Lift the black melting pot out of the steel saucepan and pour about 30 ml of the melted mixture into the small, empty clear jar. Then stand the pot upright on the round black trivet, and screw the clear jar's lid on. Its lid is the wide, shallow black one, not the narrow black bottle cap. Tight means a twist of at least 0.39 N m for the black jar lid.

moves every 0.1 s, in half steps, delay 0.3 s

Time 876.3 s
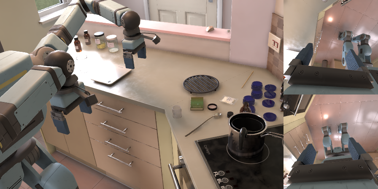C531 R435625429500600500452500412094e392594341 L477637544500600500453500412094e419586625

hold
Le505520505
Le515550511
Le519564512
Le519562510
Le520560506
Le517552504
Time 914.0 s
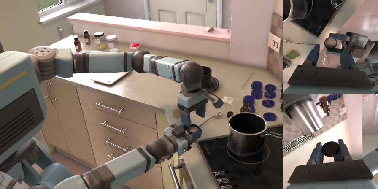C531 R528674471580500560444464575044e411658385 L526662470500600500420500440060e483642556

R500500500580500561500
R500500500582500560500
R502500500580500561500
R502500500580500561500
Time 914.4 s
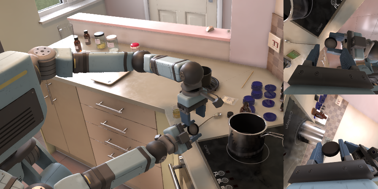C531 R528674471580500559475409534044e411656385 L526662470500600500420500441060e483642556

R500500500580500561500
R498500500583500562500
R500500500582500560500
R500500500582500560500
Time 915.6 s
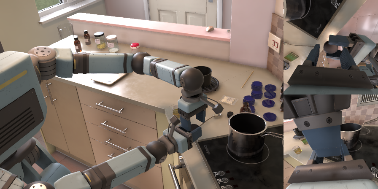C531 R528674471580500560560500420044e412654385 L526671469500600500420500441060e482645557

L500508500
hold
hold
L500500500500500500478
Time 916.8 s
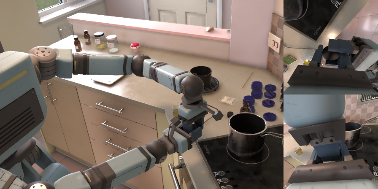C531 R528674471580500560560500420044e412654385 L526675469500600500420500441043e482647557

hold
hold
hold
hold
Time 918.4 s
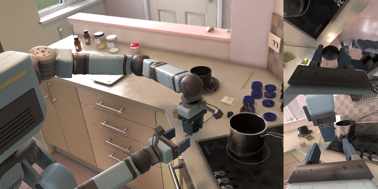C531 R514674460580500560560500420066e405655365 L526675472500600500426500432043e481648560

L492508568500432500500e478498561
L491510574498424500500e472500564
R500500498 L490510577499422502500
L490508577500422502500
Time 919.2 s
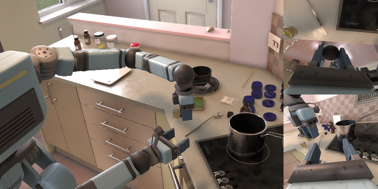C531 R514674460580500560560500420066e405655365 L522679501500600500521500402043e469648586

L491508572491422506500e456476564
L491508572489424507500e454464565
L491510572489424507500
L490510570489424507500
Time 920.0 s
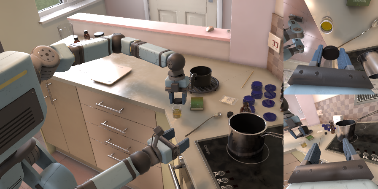C531 R514674460580500560560500420066e405655365 L518683533499599485598498480043e449636613

L497520521499480502500
L500526508500490500500
L500518502
hold
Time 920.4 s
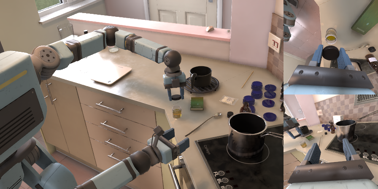C531 R514674460580500560560500420066e405655365 L517686541502598481600500509043e443630618

L500500500
hold
L500504500
L500516498
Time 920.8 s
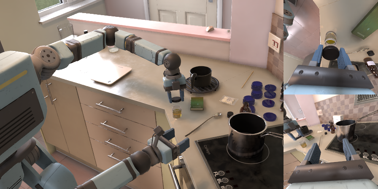C531 R514674460580500560560500420066e405655365 L517688541502598481599500510043e443630618

L497526497
L500530498
L500526500
L500520500
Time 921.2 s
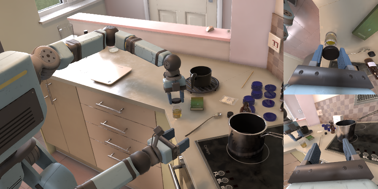C531 R514674460580500560560500420066e405655365 L516690541502598481599500510043e443631618

L500514500
L500508498
L501504496
L501500496
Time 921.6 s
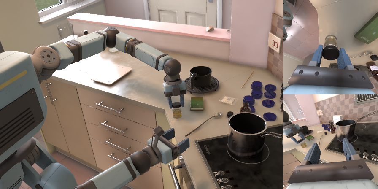C531 R514674460580500560560500420066e405655365 L516696541502598481599500510043e444632617

L501500496
L501500496
L501502496502500501500
L501502496506500501500
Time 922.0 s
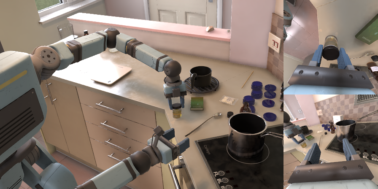C531 R514674460580500560560500420066e405655365 L517696540502598481599500510043e444633617

L501502496511500502500
L499502496511500502500
L499502496513500501500
L499502496513500501500
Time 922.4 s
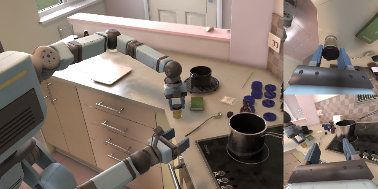C531 R514674460580500560560500420066e405655365 L517697539501599486599500510043e446635615

L501504498513500501500
L502504500513500501500
L500504500511500502500
L498506500
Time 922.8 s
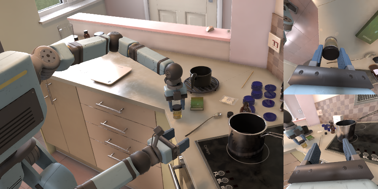C531 R514674460580500560560500420066e405655365 L517697539501600495599500510043e448638613

hold
hold
hold
hold
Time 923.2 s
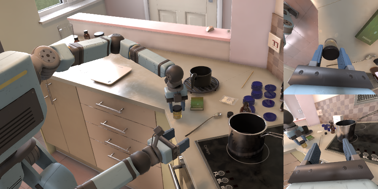C531 R514674460580500560560500420066e405655365 L517698539500600500599500510043e449639612

hold
hold
hold
hold
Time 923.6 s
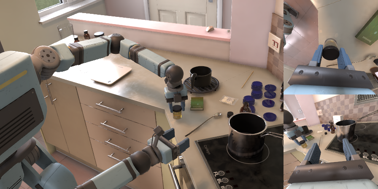C531 R514674460580500560560500420066e405655365 L517698539500600500599500510043e449639612

hold
hold
hold
hold
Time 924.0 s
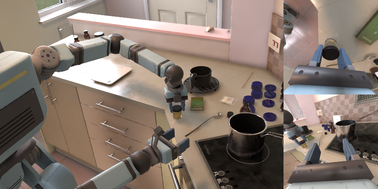C531 R514674460580500560560500420066e405655365 L517698539500600500599500510043e449639612

hold
hold
L500502500500526500500
L500506500500554500500
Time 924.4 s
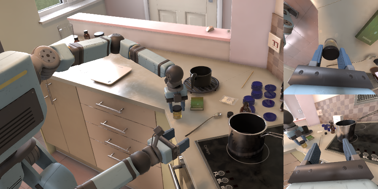C531 R514674460580500560560500420066e405655365 L517698539500600500599500510043e449639612

L500508500500578500500
L500510500500596500500
L500510500500606500500
L500510500500608500500e502494500
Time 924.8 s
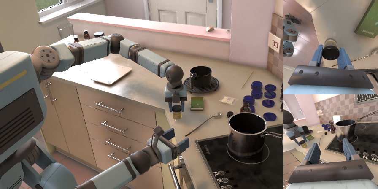C531 R513674460580500560560500420066e405655365 L517698539500600500597500474043e450639612

L500510502500608500500
R502500501 L500510502500608502500
L500510502500608502500
L500510502500608500500
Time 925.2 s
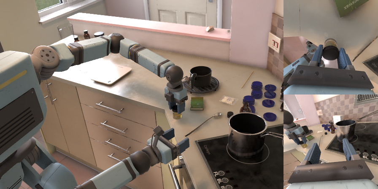C531 R513674460580500560560500420066e405655365 L517698538501600500548500412043e450638612

L500510502500608500500
L500510502500608500500
L500510502502606500500
L500510502502606500500
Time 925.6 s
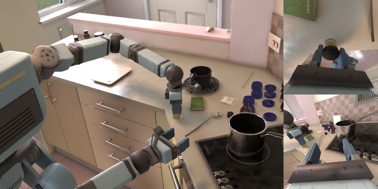C531 R513674460580500560560500420066e405655365 L517698538500600500469500405043e450638612

L500510502500608500500
L500510502500608500500e502494500
L500510502502608500500e500492502
L500510502500608500500
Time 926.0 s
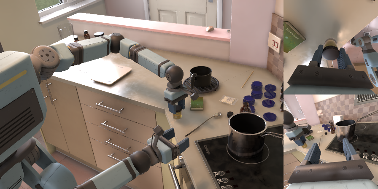C531 R514674460580500560560500420066e405655365 L517699538500600499410500457043e450638612

L501510504500606500500
L501510504500608498500
L500510502500608500500
L500510502502608500500
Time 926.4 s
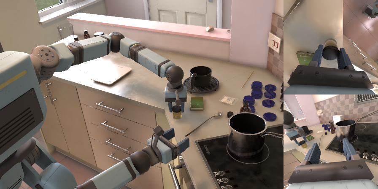C531 R514674460580500560560500420066e405655365 L516699538500600500407500536043e450637612

L502510501500608498500
L500510502500608500500
L500510502500606500500
L500510500500604500500
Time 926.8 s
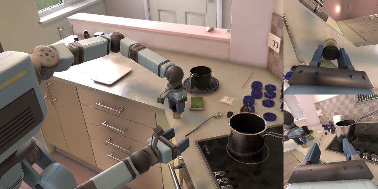C531 R514674460580500560560500420066e405655365 L516699539500600500462500593043e450637612

L500510500500588500500
L500510500498566500500
L500510500498536500500
L500510500500512500500
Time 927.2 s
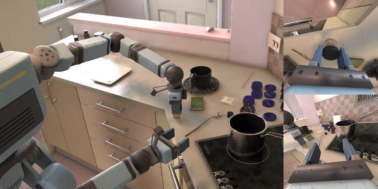C531 R514674460580500560560500420066e405655365 L517699539500600501535499594043e450637612

hold
hold
hold
hold
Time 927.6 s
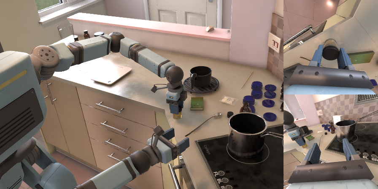C531 R514674460580500560560500420066e405655365 L517699539500600501550500587043e450637612

hold
hold
L500508500
L500494500
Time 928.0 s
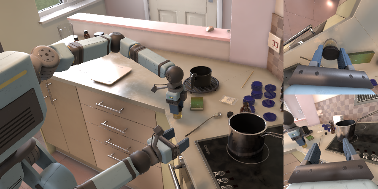C531 R514674460580500560560500420066e405655365 L517699539500600501550500587043e450637612

L501476498498498500500
L502454489500490500500e504488499
L502444475500480500500e511490493
L506454455500464500500
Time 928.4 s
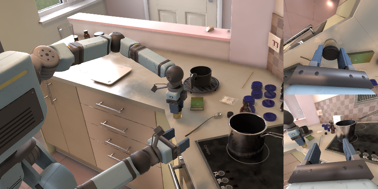C531 R514674460580500560560500420066e405655365 L517698539500600500550500587043e450637612

L509468436500450500500
L514474421500436500500
L515470408500426500500
L513466402500422500500
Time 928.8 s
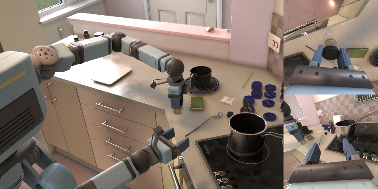C531 R514674460580500560560500420066e405655365 L518687529500600500525500597043e455638607

L513466402500422500500
L514466404500420500500
L513468402500420500500
L513468402500420500500e545510413
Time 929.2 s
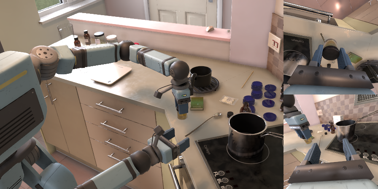C531 R514674460580500560560500420066e405655365 L521680509500600500468500595043e466645592

L512468405500422500500
L511468411500426500500
L511472419500434500500e530492427
R508500506 L509478434500446498500e525478442
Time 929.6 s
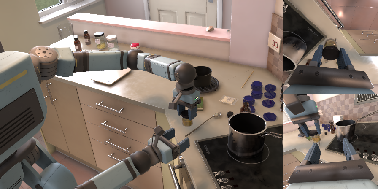C531 R514674460580500560560500420066e405655365 L524672487500600500420499560043e476648572

R518500516 L506482449500458498500e517482459
R535500527e515512546 L504488466498472500500
R546502536 L504494481498482500500
R550502537e515522572
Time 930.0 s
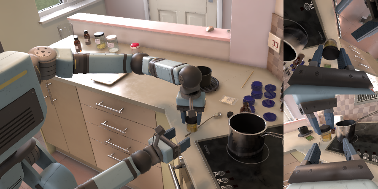C531 R516673462580499560560500420066e406656368 L526667472500600500402500522043e482645559

R545502534e524488564
R535500527e526466549 L500498500
R525498517
R512500507 L500500500
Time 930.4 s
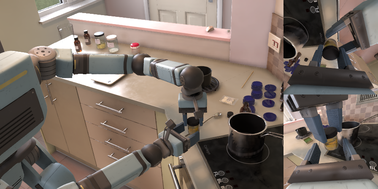C531 R526674469580500560560500420066e410658382 L526666469500600500401500514043e482645556

R504500501
hold
hold
hold
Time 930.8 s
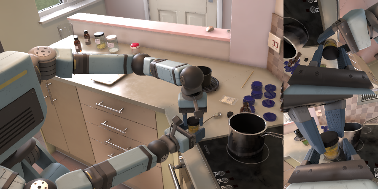C531 R529674472580500560560500420066e413654387 L526666469500600500401500514043e482645556

hold
hold
hold
hold
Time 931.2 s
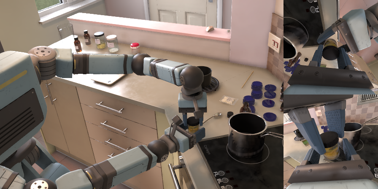C531 R529674472580500560560500420066e413654387 L526666469500600500401500514043e482645556

hold
hold
hold
R500500500500500500471
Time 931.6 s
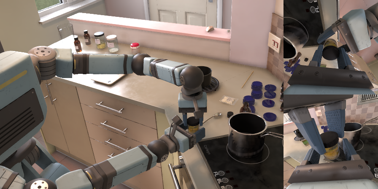C531 R529674472580500560560500420066e413654387 L526666469500600500401500514043e482645556

hold
hold
hold
hold
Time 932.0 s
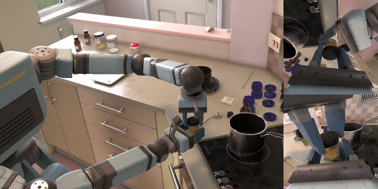C531 R529674472580500560560500420041e413654387 L526666469500600500401500514043e482645556

R500500500500500500494
hold
L500500500500516500500
L500500500500534500500
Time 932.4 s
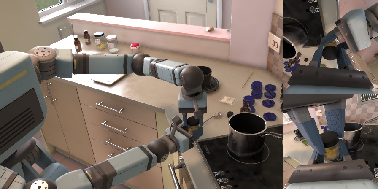C531 R529674472580500560560500420041e413654387 L526666469500600500401500514043e482645556

L500500500500556500500
L500500500500572500500
L500500500500580500500
L500500500500582500500
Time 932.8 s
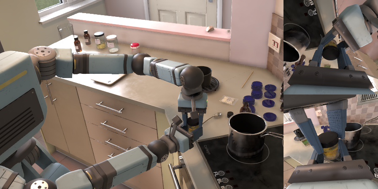C531 R529674472580500560560500420041e413654387 L526666469500600500405500532043e482645556

L500500500500582500500
L500500500500582500500
L500500500500582500500
L500500500500584500500e501486506
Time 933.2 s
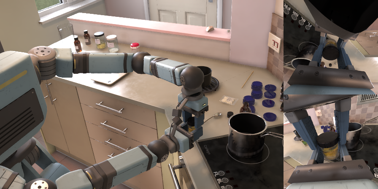C531 R529674472580500559559500420041e413654387 L526667469500600500440500580043e483643557

L498500500500578500500
L499498502500564500500
R486496501500492500505 L499496504502542500500
R485496499498490499504
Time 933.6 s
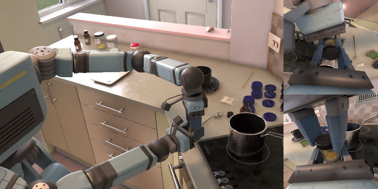C531 R531674472582500557557500418042e412657389 L526667469500600499498501600043e483641557

hold
L501496504
R484496500500492498500
hold
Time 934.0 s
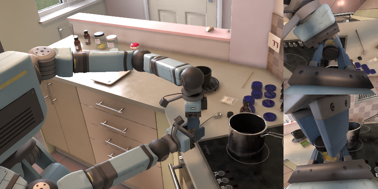C531 R531674472582501557557501418042e412657389 L526667469500600498513502599043e483641558

hold
hold
R485494499
hold
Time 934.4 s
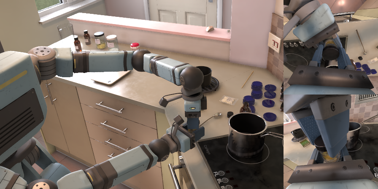C531 R531674472582501557557501418041e412657389 L526667469500600498513502599043e483641558

hold
hold
hold
hold
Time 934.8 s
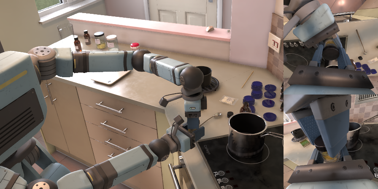C531 R531674472582501557557501418041e412657389 L526667469500600498513502599043e483641558

hold
hold
R500500500500500500500
hold
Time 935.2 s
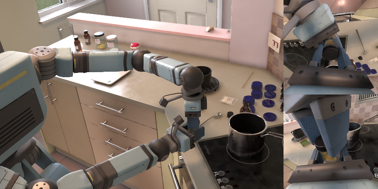C531 R531674472582501557557501418041e412657389 L526667469500600498513502599043e483641558

hold
L496496501502506501500
hold
R493498498498496500525
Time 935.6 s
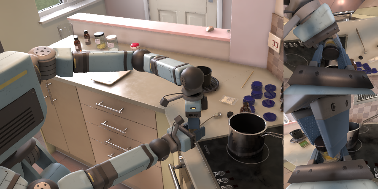C531 R532675472583500555555501417041e412659391 L527667469500600499514501599043e483641558

hold
hold
hold
R494496501500496500500
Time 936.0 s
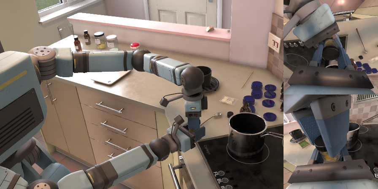C531 R532675472584500555555501416047e411659391 L526667469500600499515501599043e483641558

hold
hold
hold
R495498497500498500500
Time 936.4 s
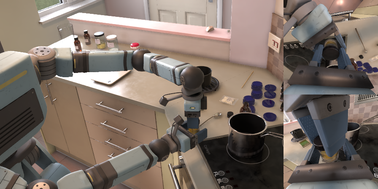C531 R531674472583500557556501417066e412657389 L526667469500600500517500599043e483641557

R477498489500494500500
R458498477500494498500
R446498464e472522427
R440496457e477488415
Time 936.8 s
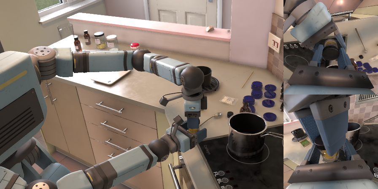C531 R529674471581501558558500419066e411657386 L526667470500600500517500599043e483641557

R446496462500498500500e483470422 L498502511
R458500471 L496508528
R475502483 L492516553
R490500494 L489526581
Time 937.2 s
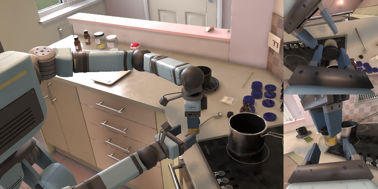C531 R517674463580500560560500420066e406657370 L526667470500600500517500599043e483641558

L487532598
L486532604
R500500500 L484532605
L484534603
